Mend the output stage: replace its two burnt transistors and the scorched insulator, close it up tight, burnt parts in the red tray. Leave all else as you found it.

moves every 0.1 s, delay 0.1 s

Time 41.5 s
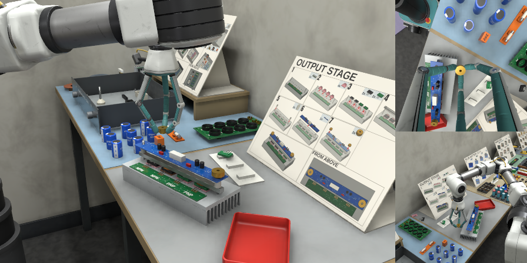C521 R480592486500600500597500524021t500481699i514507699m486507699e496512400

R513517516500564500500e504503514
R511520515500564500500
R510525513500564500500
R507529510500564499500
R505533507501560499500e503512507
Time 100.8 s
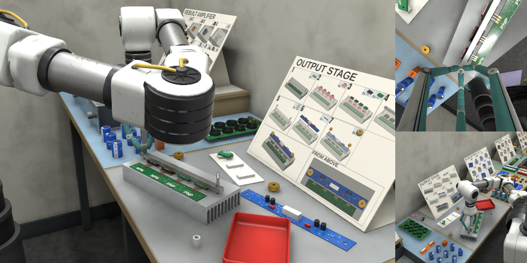C521 R466598471500600500426500433009t500488699i510506699m491505700e493544389

R499487501
R499486501
R498486500
R498484500
R499483500
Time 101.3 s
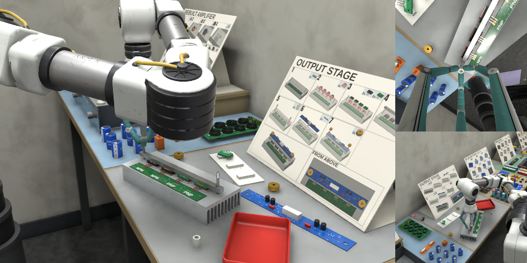C521 R466592471500600500426500433009t500488699i510506699m491505700e493542390

R499484500
hold
hold
hold
hold
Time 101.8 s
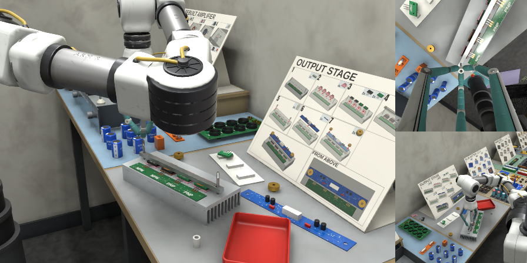C521 R466588471500600500426500433009t500488699i510506699m491505700e494541391

R509499505
R521500509
R537502515
R546506518
R551512519
R550520519501500499500e500504502
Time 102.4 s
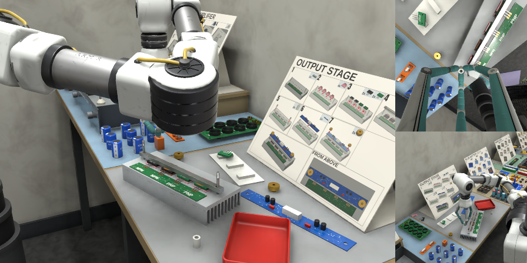C521 R477589475499600500426499433009t500488699i510506699m492504700e494542393

R544531517
R535541514
R523547509
R512547505
R504535502i493496497m507497498
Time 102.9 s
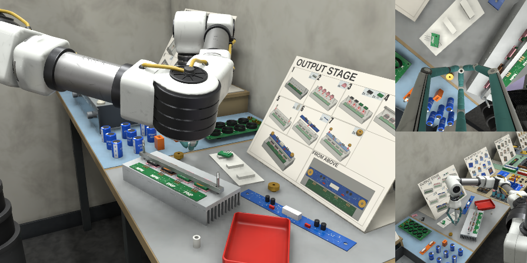C521 R496606482499600500426499433009t500488699i510506700m492504700e494548395

R500521501t500503499i494497498m505498498
Rt500501499i498499499m502499499
Rt500499500i501500500m499500500
Rt500499500i501501500m499501500
R499499500t500498500i502501500m498501500
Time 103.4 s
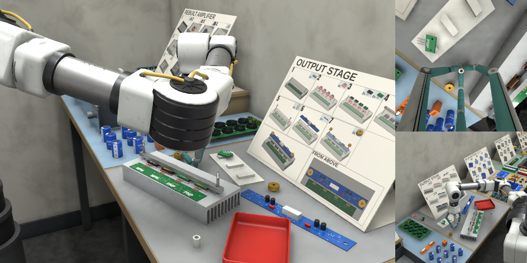C521 R497613483500600500426500433011t500487699i511506700m491504700e494550394

Rt500497500i502501500m498501500
Rt500494500i505503500m494504500
Rt500496501m494504500
hold
hold
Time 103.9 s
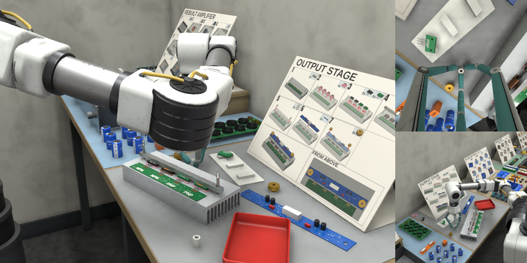C521 R497613483500600500426500433024t500481700i517509700m484509700e493550394

hold
hold
R498492500
R498484500
R498472498
R497464493500499500500t500498500i501501500m498501500
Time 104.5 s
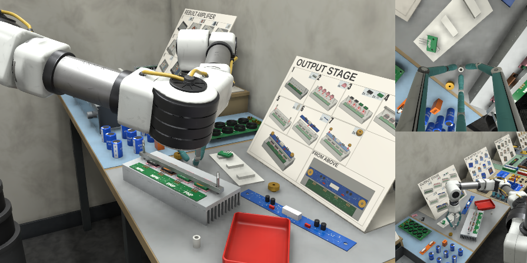C521 R497610482500600501426500433025t500481700i517510700m483509700e494549394

R493460481500498500500t500492500i506504500m493504500
R489463468500497500500t500487500i511506500m489507500
R486471456500497500500t500488500i511506500m489507500
R485480449500497500500
R484488447499497501500
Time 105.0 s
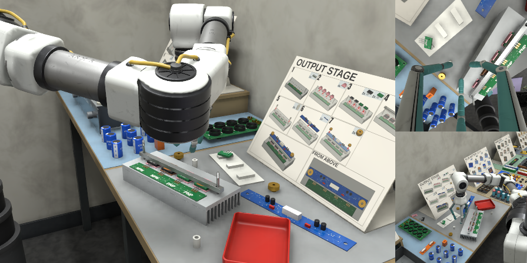C521 R493595468500600501429501430054t500467700i529516700m471517700e489541381

R484493448499497501500
R486500457
R489504467
R493504482500499500500
R497502492
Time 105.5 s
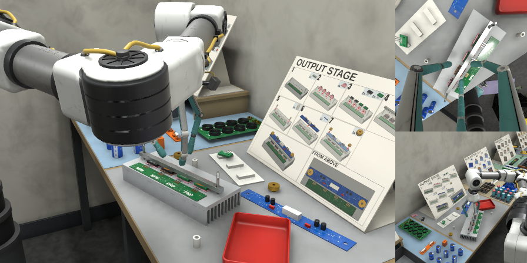C521 R489595450500600501431500428056t500466700i530517700m470518700e477533363

hold
hold
hold
R498499501
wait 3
R499505500
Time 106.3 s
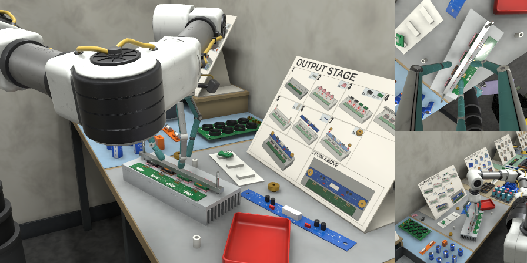C521 R488596450500600501431500428056t500466700i530517700m470518700e477533362

R499510500499500500500
R499513500
R498513500
R498510500
R499507500
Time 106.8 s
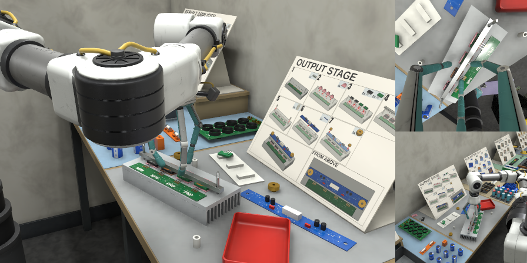C521 R488600450500600500431500428056t500466700i530517700m470518700e477534362

R500504502
R502501504
hold
hold
hold
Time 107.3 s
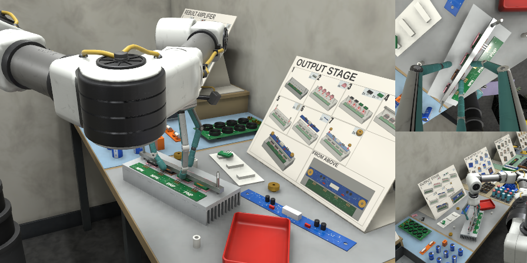C521 R489602450500600500431500428056t500466700i530518700m470518700e477535363

R499499501t500504500i497498500m503498500
Rt500506500i495497500m505497500
Rt500506500i500499500m501499500
Rt500506500i501500500
Rt500506500
Rt500506500
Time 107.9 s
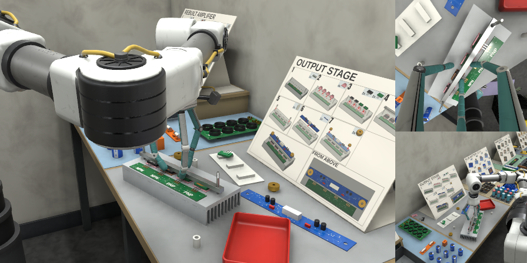C521 R489602451500600500431500428049t500473700i528517700m472517700e477535363

Rt500506500
Rt500506500
Rt500506500
Rt500506500
Rt500506500
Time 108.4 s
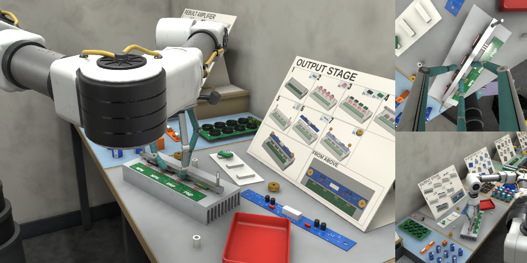C521 R489602451500600500431500428042t500485700i529518700m472517700e477535363

Rt500506500
Rt500506500
Rt500506500
Rt500506500
Rt500504498i494495498m506495498
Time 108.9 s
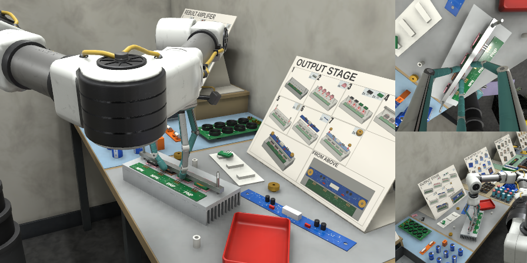C521 R489602451500600500431500428036t500493700i529518700m471518700e477535363

Rt500508495i487491496m514491496
Rt500513493i480487494m520487494
Ri485488496m515488496
Rt500516494i492488497m508487497
Rt500514495i494491498m506491498
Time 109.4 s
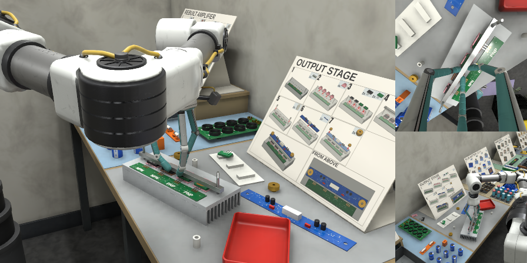C521 R489602451500600500431500428020t500494699i516515697m484515697e477535363

R498497499
R497497499
R497496499
R497495500i494490498m505491498
R498495500
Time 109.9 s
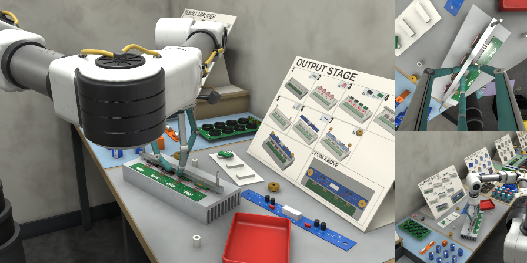C521 R489602450500600500431500428019t500493699i516514697m485514697e477535363

Rt500515494i495490497m504491498
hold
Ri496489497
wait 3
R499497500
R499495500i497488498m503490498
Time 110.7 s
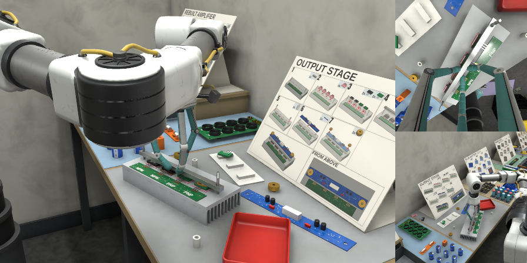C521 R489601450500600500431500428019t500493699i516514697m485514697e477535363

R499492500
R498491501
R498492501
R498494501
R499496500t500516494i497487497m503490498
